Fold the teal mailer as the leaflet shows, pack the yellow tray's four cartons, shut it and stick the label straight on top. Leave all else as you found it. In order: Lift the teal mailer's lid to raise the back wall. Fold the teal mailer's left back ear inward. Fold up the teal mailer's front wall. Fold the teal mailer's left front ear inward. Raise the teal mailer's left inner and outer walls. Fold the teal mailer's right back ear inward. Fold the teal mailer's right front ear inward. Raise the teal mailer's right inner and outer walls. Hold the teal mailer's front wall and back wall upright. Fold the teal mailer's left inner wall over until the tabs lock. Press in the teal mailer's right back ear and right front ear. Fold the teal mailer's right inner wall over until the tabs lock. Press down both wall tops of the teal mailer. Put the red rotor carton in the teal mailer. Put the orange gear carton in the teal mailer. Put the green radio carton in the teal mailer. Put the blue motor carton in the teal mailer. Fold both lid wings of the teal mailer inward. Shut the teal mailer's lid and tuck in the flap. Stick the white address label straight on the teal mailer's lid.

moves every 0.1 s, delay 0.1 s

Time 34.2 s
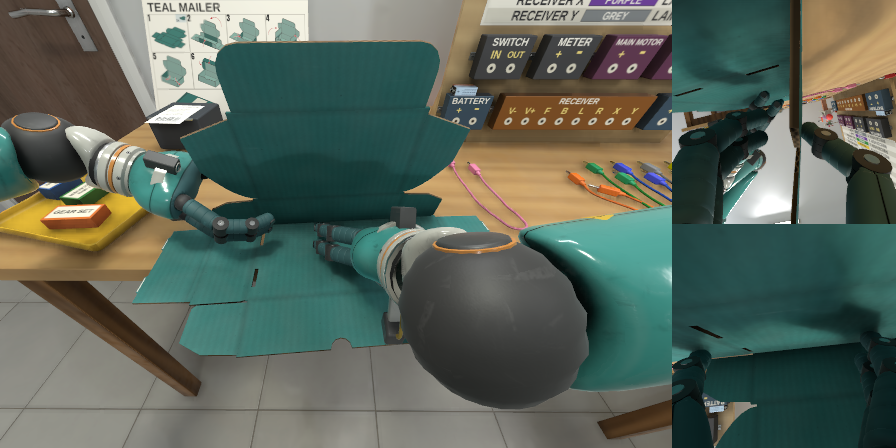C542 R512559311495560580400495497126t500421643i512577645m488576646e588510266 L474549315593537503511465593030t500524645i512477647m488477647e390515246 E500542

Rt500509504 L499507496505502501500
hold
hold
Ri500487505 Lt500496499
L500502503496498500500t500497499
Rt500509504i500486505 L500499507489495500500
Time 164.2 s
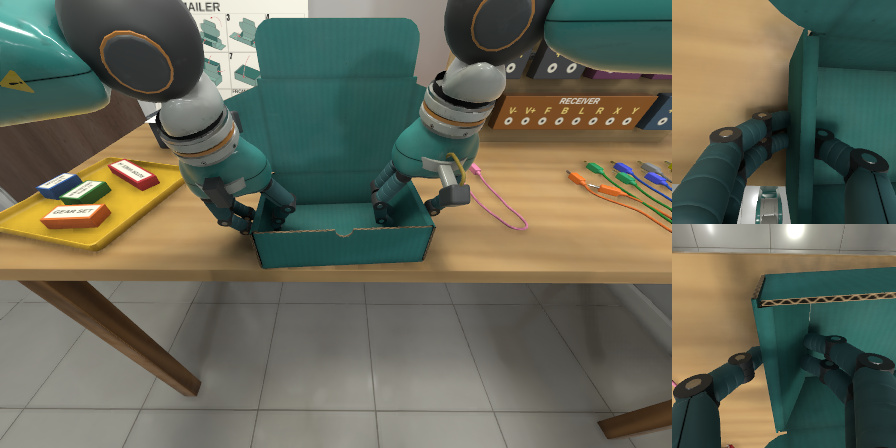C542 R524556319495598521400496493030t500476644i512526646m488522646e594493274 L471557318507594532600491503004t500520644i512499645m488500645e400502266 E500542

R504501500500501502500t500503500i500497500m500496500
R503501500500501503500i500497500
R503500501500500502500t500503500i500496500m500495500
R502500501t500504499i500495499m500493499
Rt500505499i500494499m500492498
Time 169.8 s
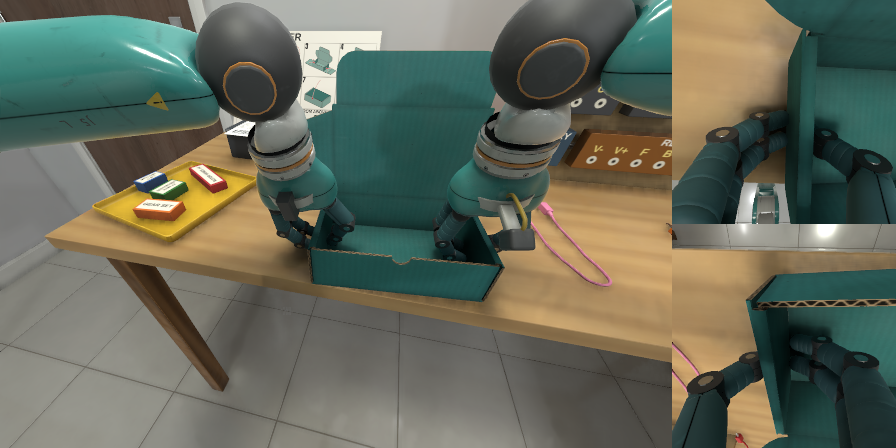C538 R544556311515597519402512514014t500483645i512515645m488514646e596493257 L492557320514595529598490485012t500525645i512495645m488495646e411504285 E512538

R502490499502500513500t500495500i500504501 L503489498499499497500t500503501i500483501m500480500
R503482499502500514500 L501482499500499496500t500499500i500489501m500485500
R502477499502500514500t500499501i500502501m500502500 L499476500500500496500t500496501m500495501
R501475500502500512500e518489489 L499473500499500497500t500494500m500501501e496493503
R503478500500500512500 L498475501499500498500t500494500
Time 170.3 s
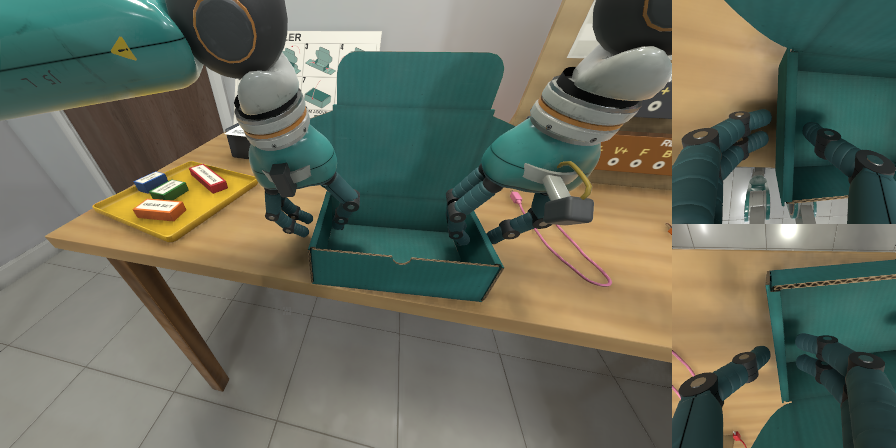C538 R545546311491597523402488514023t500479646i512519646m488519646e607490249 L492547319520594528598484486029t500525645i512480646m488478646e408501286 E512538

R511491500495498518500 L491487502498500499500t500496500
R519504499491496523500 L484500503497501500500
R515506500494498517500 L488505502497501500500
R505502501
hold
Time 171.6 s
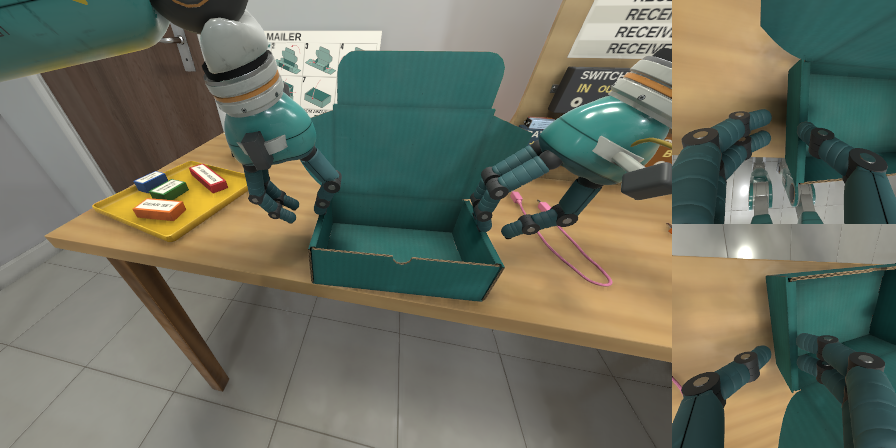C538 R549545310465592514408463513023t500479646i512520647m488520646e613491241 L488544320521595525597482486024t500521645i512480646m488480647e404499286 E512538

R502506499 L501507499
R501509500 L500511499
R500510500 L498515499
R501512500 L498519499
R501512500 L498519499t500502502
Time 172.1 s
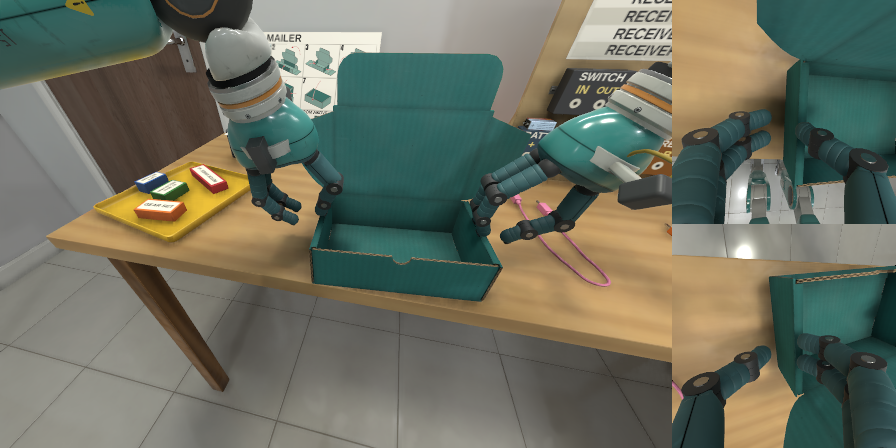C538 R550547311464592514408462512024t500479646i512521646m488520646e613492241 L488545321522594526597481486022t500520644i512480646m488480647e404500285 E512538

Lt500503503
Ri500498502
Lt500504504
R500505500i500497502 L497513499
R500489500 L497496500t500505504
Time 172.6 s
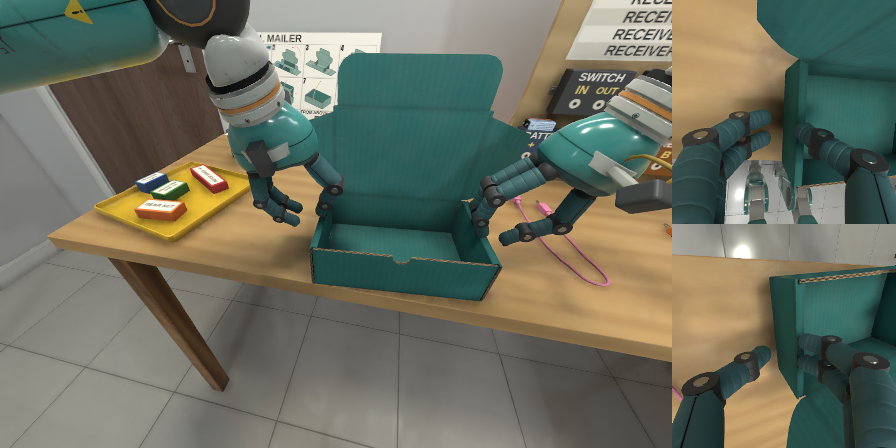C538 R550548311463592514409461513025t500479646i512522646m488521646e613493241 L489545321523594526597480486022t500519644i512480646m488480647e404500285 E512538

R500472501m500499501 L498478500
R500472502i500498501 L500476501t500503502
R500486500i500500499 Lt500499499
L500500498t500497498
R500501500i500501499m500500499 L500500500
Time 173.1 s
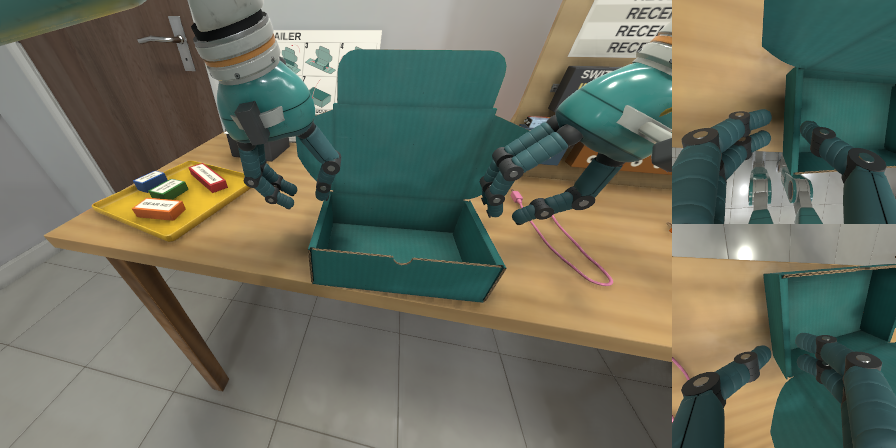C538 R550539310464592514408463513023t500479646i512519647m488520647e614488242 L488538320520595525598483486026t500523647i512480646m488480647e405496287 E512538

hold
hold
R500502499
hold
hold
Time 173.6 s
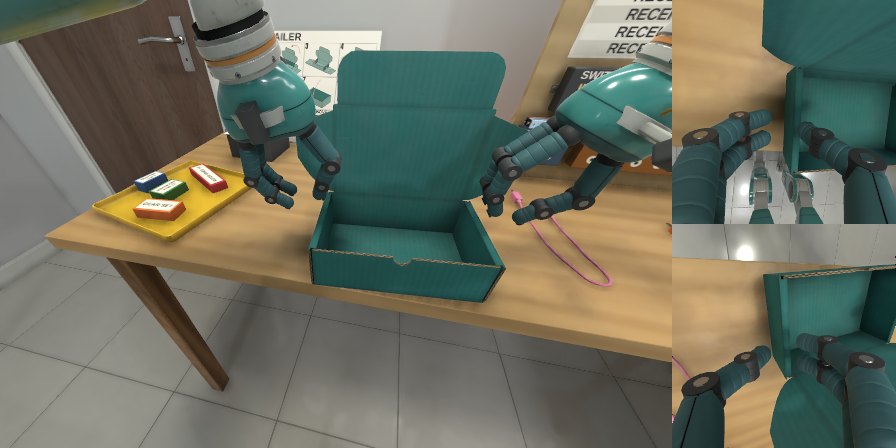C538 R550539310464592514408463513023t500479646i512520646m488520646e614488241 L488538320520595525598483486024t500521646i512480646m488480647e405496287 E512538

hold
R506496499504491498500t500498499i500502500m500502500 L480501514500501500500t500508500i500491501m500492500
R512490499509482495500 L460501527500504501500t500517500i500483501m500483500
R514486499510479493500t500498500 L447500523501511502500t500524500i500476501m500476500
R515487498510479493500 L443501514502517504500t500527500i500473500m500472500
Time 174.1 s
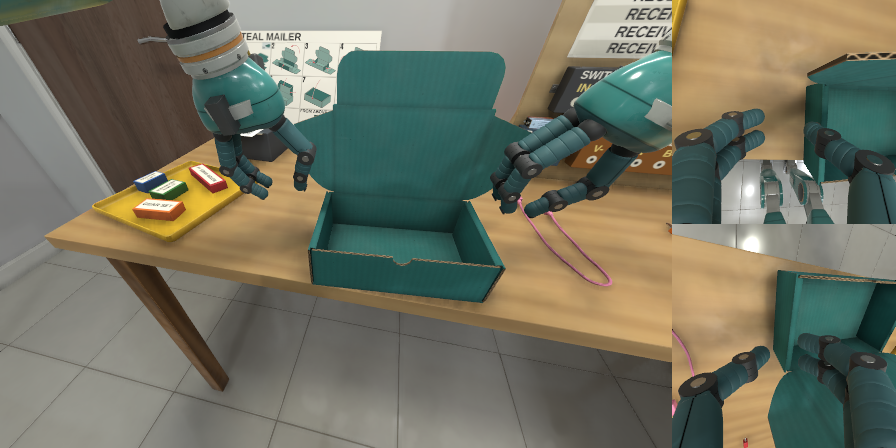C538 R554535310467593516406468489027t500477645i512521646m488521646e617485240 L473538328520595524596485478051t500535646i512467647m488467647e394491283 E512538

R516487498510479494500 L445500513502518504500t500527499i500472499m500471499
R516488498510479494500 L450501519502517504500t500529499i500471499m500472499
R515488499511480494500 L459501533501515504500t500520500i500481500m500478499
R514487500511480494500 L467501545501513503500i500485499m500486499
R511487504510479493500 L472501551502512503500t500507500
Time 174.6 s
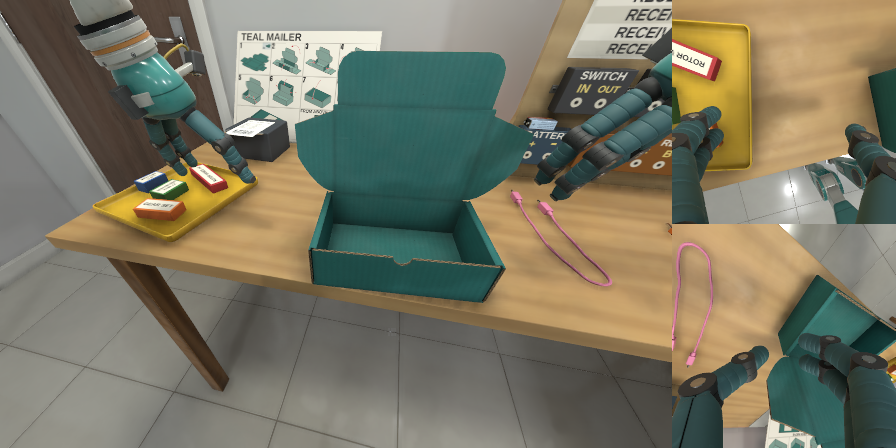C538 R563528309470593523415485449028t500477646i512522646m488522646e622479234 L448538343520596521587492451124t500571646i512430647m488429646e383483278 E512538

R507487507510479493500 L472501552502512503500m500498500
R504487511510479494500 L470502550502513503500t500502499i500499500
R502487513511479494500 L468504547502513503500
R500487513511479494500 L467514539502511503500
R500487513510480493500 L470522529502508503500
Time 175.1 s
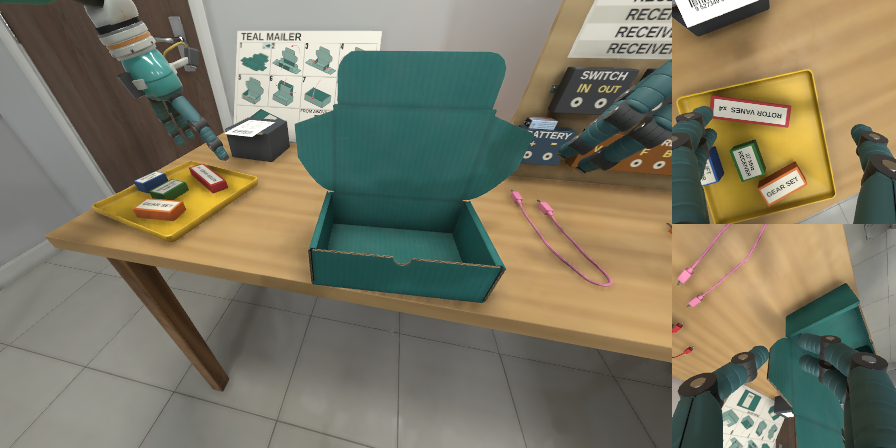C538 R565520315470591529442507419028t500477646i512522646m488522646e622476235 L432540368520596519573498432126t500574645i512426646m488427646e394482287 E512538

R501487514510480493500 L481517516501505502500
R501487514510480494500
R498489517509482495500
R495492519507486496500
R495496513504493498500
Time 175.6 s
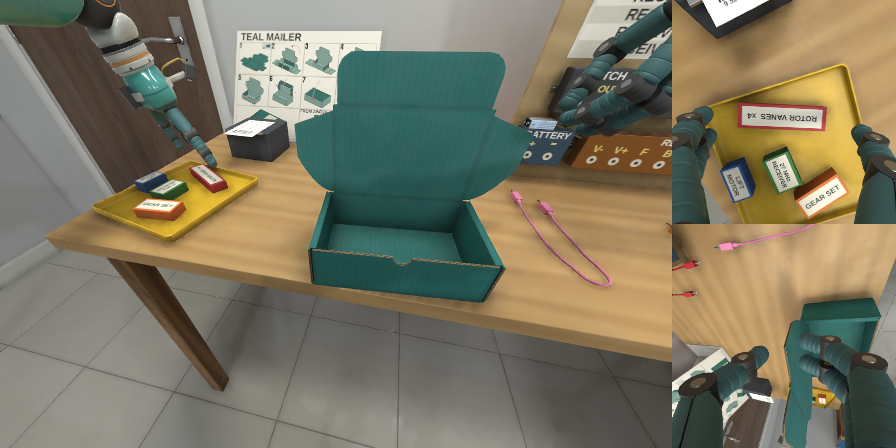C538 R564514324469589534474527407028t500477646i512522646m488522646e619475241 L427544372520596519570500429126t500574645i512426646m488427646e397483289 E512538

R498499505502498499500
hold
hold
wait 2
R500500500
R500499500
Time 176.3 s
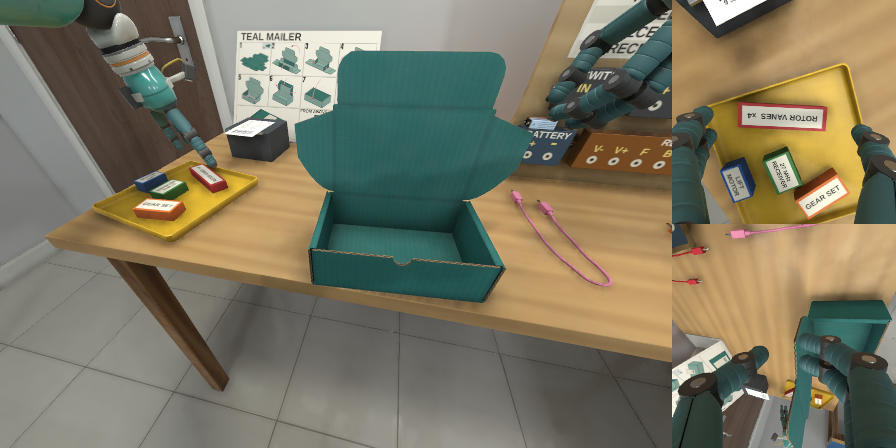C538 R564514325469588535476528407028t500477646i512522646m488522646e618475241 L427545372520596519570500429126t500574645i512426646m488427646e397483288 E512538

hold
hold
hold
L498511502t500501500i500499500m500499500
L497522503
L498527502t500501500
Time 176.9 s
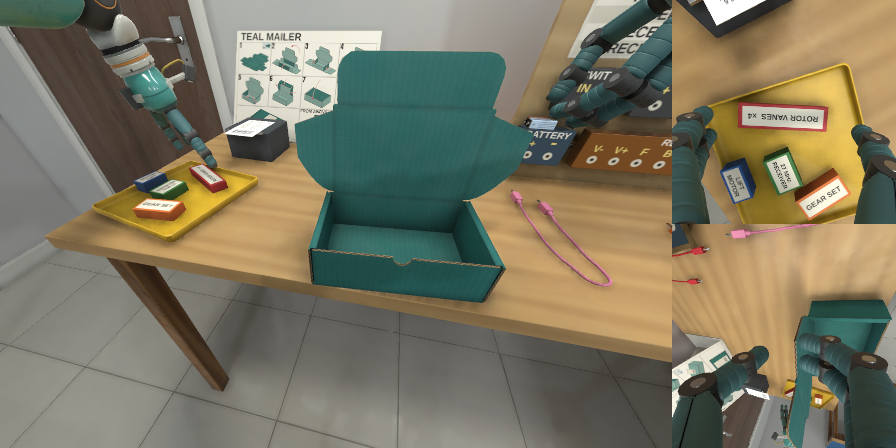C538 R564513325469588535476529407028t500477646i512522646m488522646e618475241 L426548372520596519570500429126t500575645i512426646m488426646e399485289 E512538

L500523501501499500500
L500519500
L500514500
L499507500
L500503500
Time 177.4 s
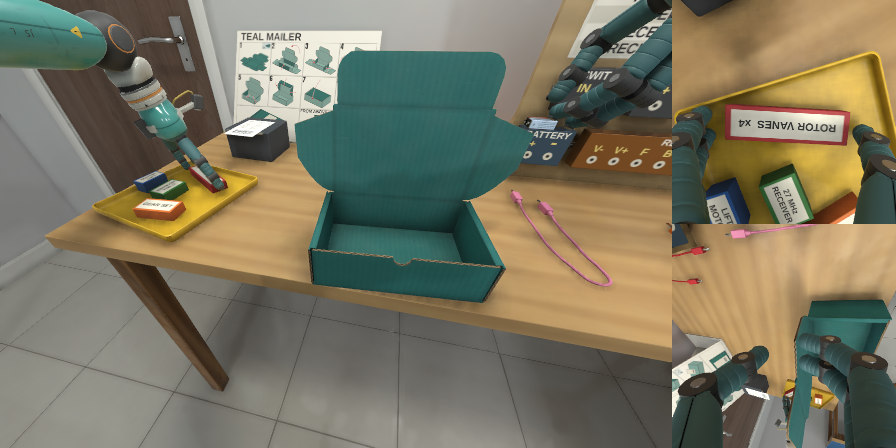C538 R563513325469588535476528407028t500477646i512522646m488522646e618475241 L426558373519596520571500430126t500575645i512425646m488426646e402489289 E512538

hold
L500500500
hold
hold
L500499500
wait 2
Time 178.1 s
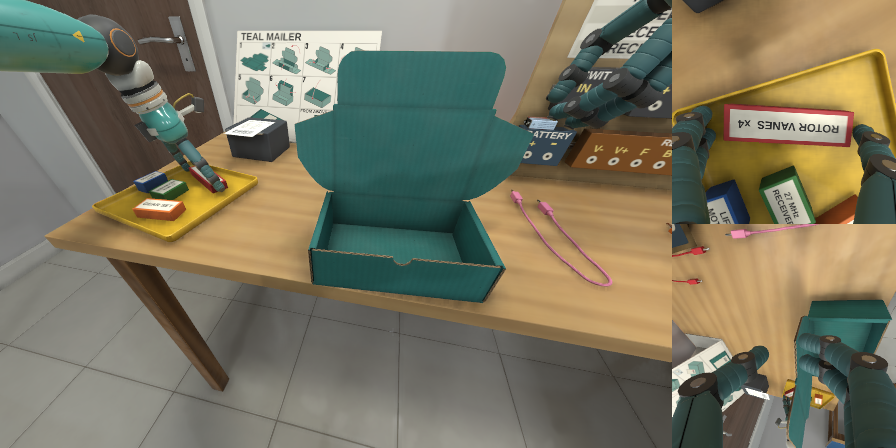C538 R564513325469588535476528407028t500477646i512522646m488522646e618475241 L426558373519596520571500430126t500575645i512425646m488426646e402489289 E512538

hold
Lt500490500i500509500m500508500
Lt500487500i500513500m500512500
Lt500489500m500512500
Lt500499501i500500501m500501500
Lt500496503i500501502m500501502
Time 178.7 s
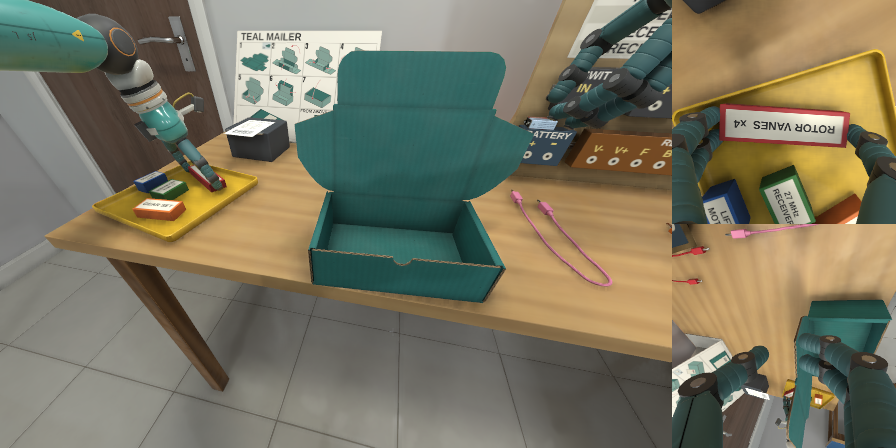C538 R564513325469588535476528407028t500477646i512522646m488522646e618475241 L426558373519596520571500430116t500567645i512435646m488434646e402489289 E512538

Lt500495503
Lt500493502i500505501m500505502
Lt500494501m500506501
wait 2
Lm500504501
L500491500
L500475501
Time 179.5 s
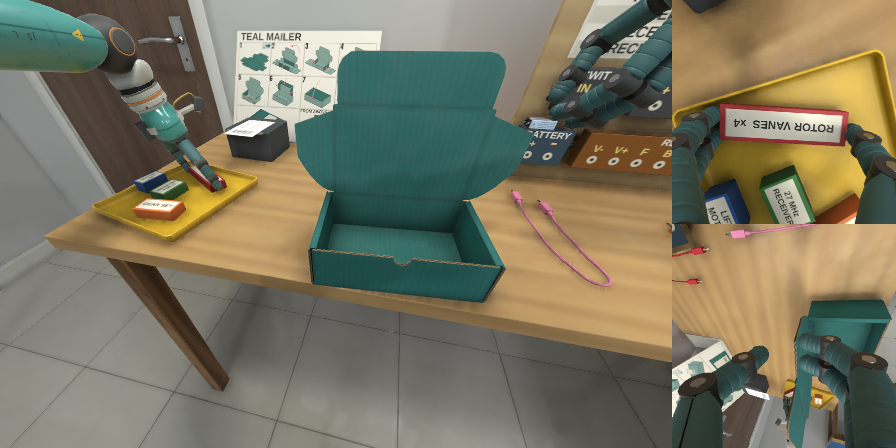C538 R564513325469588535476528407028t500477646i512522646m488522646e618475241 L426558373519596519571500430114t500566646i512434647m488434647e401488289 E512538

L506462496
L519459486500498500500
L531465476499495500500e482492491
L539476468499492500500
L541487460499490500500
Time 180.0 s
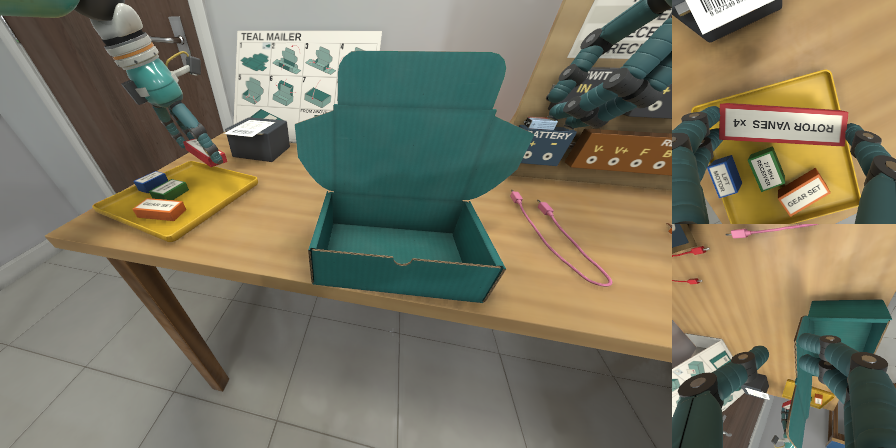C538 R564513325469588535476528407028t500477646i512522646m488522646e618475241 L436539366518596521575500433114t500566646i512434647m488434647e392482286 E512538

L539494453500490500500
L536498449500491500500
L535499448499491500500
L535499449499491499500
L535499449499491499500
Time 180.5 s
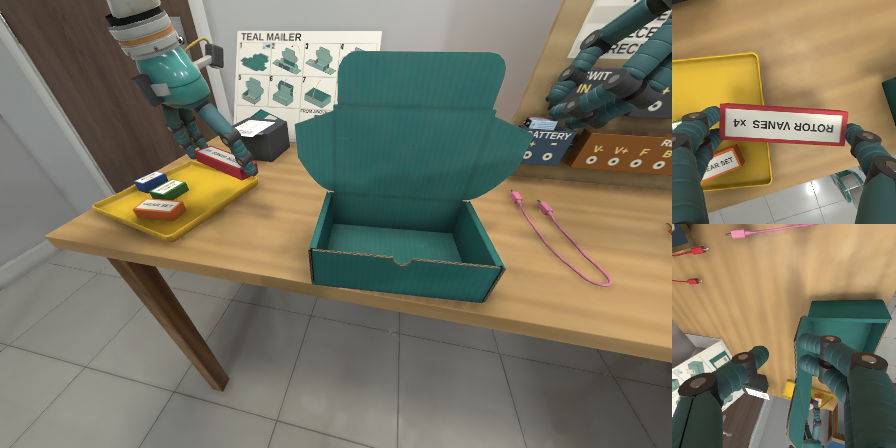C538 R563514325469588535476528407028t500477646i512522646m488522646e618475241 L456536340514596524585501448114t500566646i512434647m488434647e387484282 E512538

L538499453499490500500
L542499461499489500500
L549500472500489500500
L556501483500488500500
L561502490499487500500e564517520
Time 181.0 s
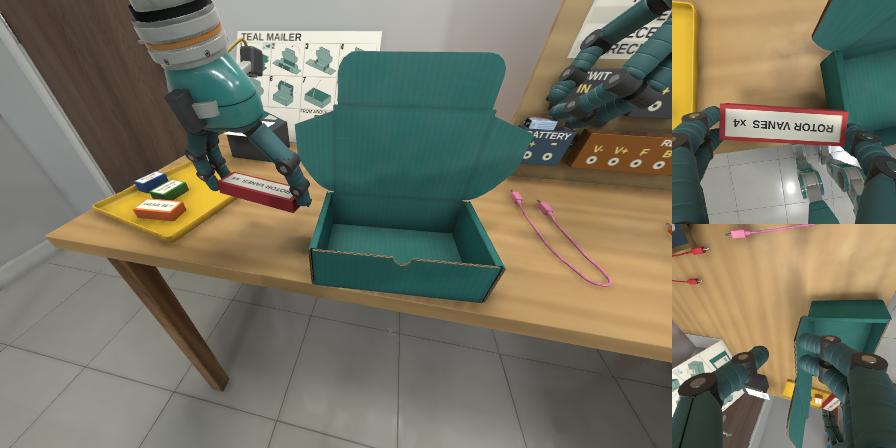C538 R564513325469588535476528407028t500477646i512522646m488522646e618475241 L479536319509596526594500465114t500566646i512434647m488434647e405491289 E512538

L562502492499486500500e568514515
L560505488500488500500
L557510481501492500500e557500507
L547521479500495500500e545502502
L532532483
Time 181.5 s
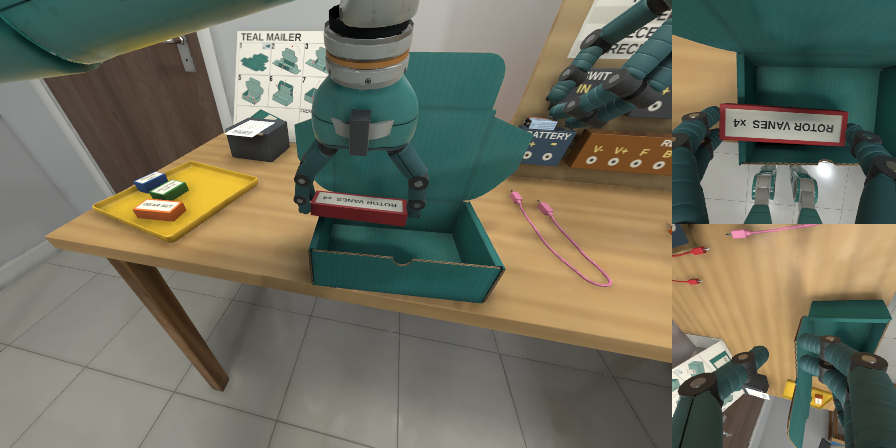C538 R564514325469588535476528407028t500477646i512522646m488522646e618475241 L509539313504596527599500485114t500566646i512434647m488434647e433495294 E512538

L517538489
L506534495
L501526498
L500518500
L500511500
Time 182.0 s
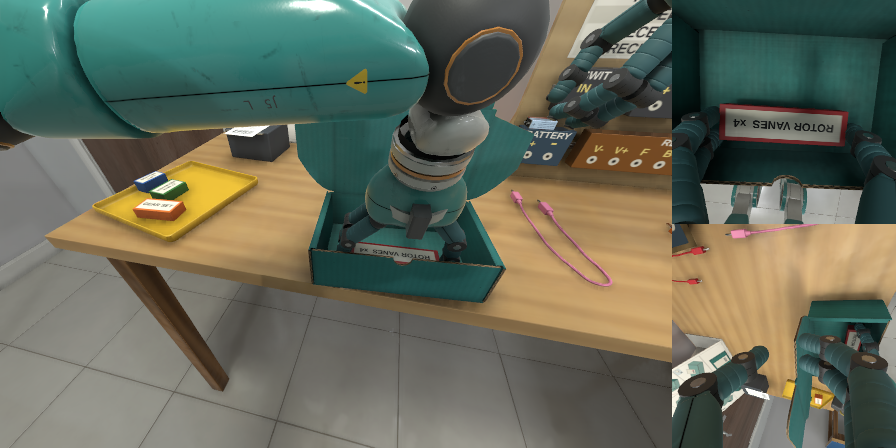C538 R564513325469588535476528407028t500477646i512522646m488522646e618475241 L518557308503596527599500487114t500566646i512434647m488434647e441502291 E512538

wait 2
L499502500500500500500
hold
Lt500498501i500503501m500503501
L499501500t500499500i500500501m500500501
L499500500t500501500i500498500m500498500
Lt500503500i500497500m500497500
L500498500t500504500i500496500m500496500
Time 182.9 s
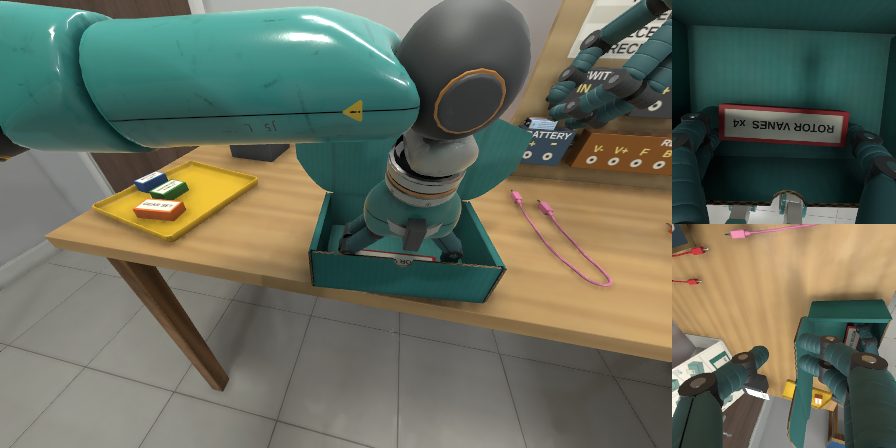C538 R563514325469588535476528407028t500477646i512522646m488522646e618475241 L518558308504596527599500486118t500568646i512432647m488432647e441503290 E512538

L500495500t500506500i500496500m500495500
L500490500
L500486500i500498500
L500476500
L499464500
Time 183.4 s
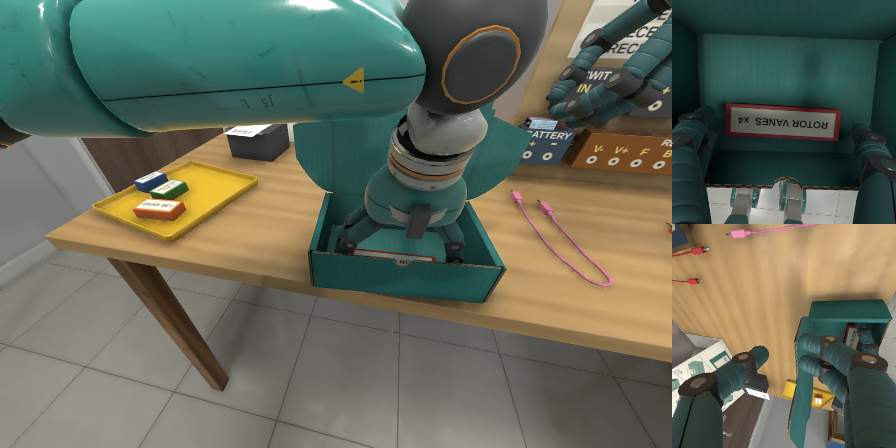C538 R564513325469588535476528407028t500477646i512522646m488522646e618475241 L518551308504596527599500486126t500574646i512427647m488427647e441499292 E512538

L500467500
L500484500
L500496500
hold
hold
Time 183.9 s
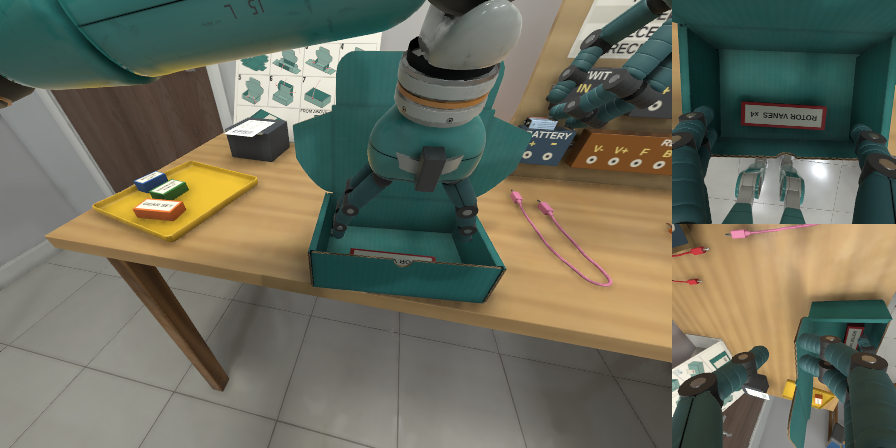C538 R564514325469588535476528407028t500477646i512522646m488522646e618475241 L518543308504596527599500486126t500574646i512427647m488427647e441495294 E512538

L479492506500498500500t500493499i500507499m500508499
L458484512501494501500t500489499i500511499m500511499e462488505
L445487514501486501500t500489499i500510499m500510499e455485504
L442495511501478501500t500491500i500510500m500511500e456483501
L441500509502472502500t500493500i500512500m500512500e458480500
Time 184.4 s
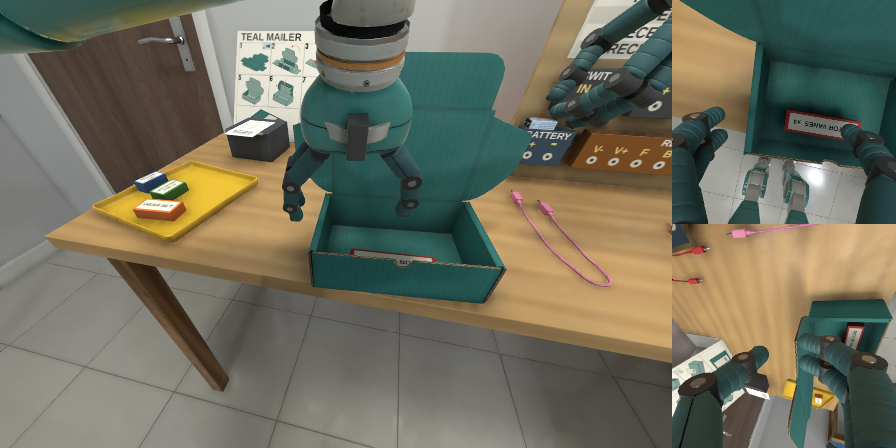C538 R564514325469588535476528407028t500477646i512522646m488522646e619475241 L496538313497596528600501507105t500562645i512439647m488439647e423490295 E512538

L443499509502469502500t500494500i500512500m500512500e462478499
L442499509502468502500t500494500i500511500m500511500e464480496
L442499512502468503500t500494500i500512500m500512500e466480493
L444500520502468503500t500493500i500512500m500512500e470485491
L446500529502468502500t500492500i500512500m500512500
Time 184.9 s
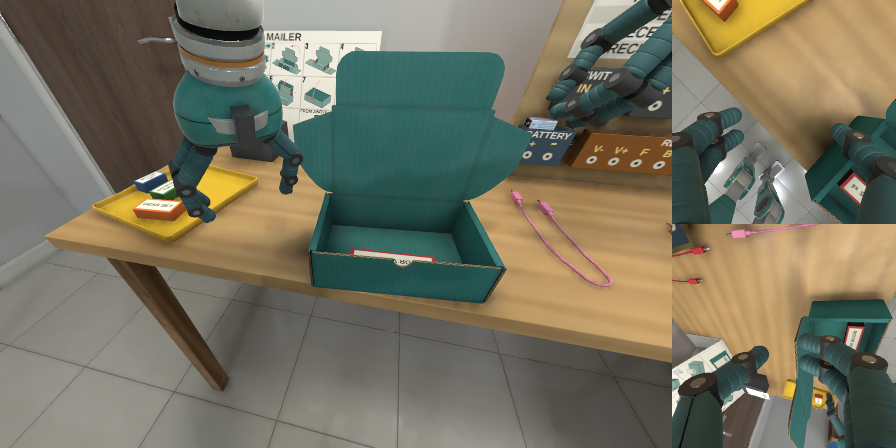C538 R564513325469588536476529407028t500477646i512522646m488522646e618475241 L464537320478594525579502561078t500552646i512457647m488457647e404479293 E512538

L447502533502469502500t500491500i500512500m500512500
L447500535502469502500t500491500i500505500m500505500
L446501532502469502500t500491500i500505500m500505500
L447504528503470502500t500490500i500503500
L450513523503474502500t500497499i500504499m500504499
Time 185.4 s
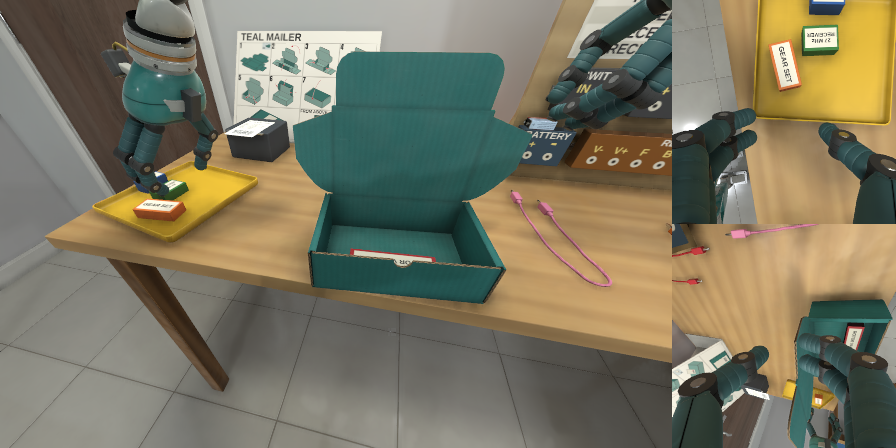C538 R564514325469588535476528407028t500477646i512522646m488522646e618475241 L434539337464593511531501595055t500539646i512467647m488467647e394477288 E512538

L456520517502481502500t500486497i500513497m500513497
L474515509501490501500t500495500i500501500m500501500
L491505503t500489498i500507499m500507499
Lt500502501i500494501m500494501
hold
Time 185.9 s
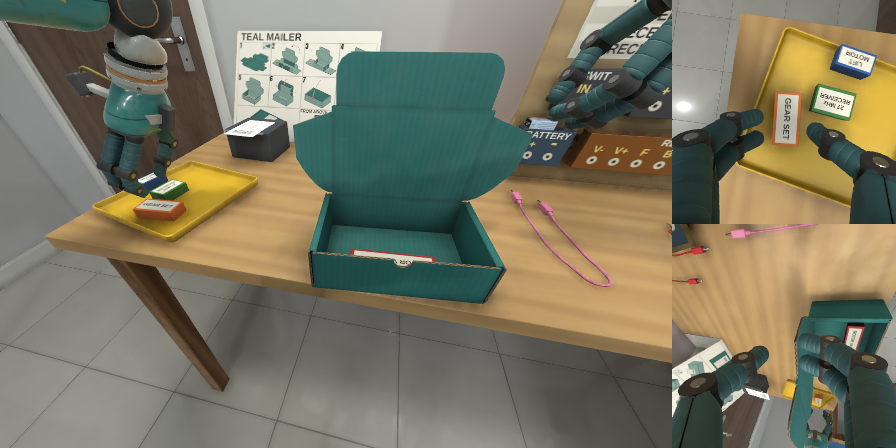C538 R564514325469588535476528407028t500477646i512522646m488522646e618475241 L422544341461592505513500599037t500528644i512474646m488474646e392479286 E512538

hold
Lt500502501m500497501
L501501500
L502501500
hold
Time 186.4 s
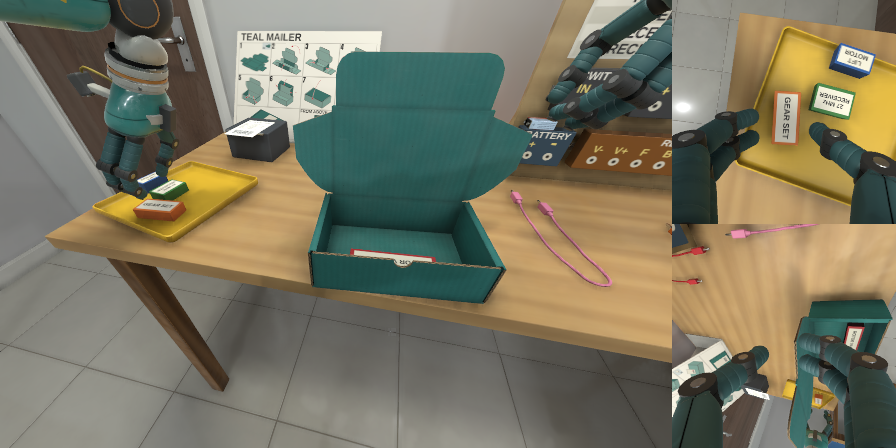C538 R564514325469588535476528407028t500477646i512522646m488522646e618475241 L422544341461592505514500599047t500533645i512469646m488468647e392479286 E512538

hold
hold
L498511501500501500500t500501500i500499501m500499500
L497522502
L497526501i500499500
L499523501
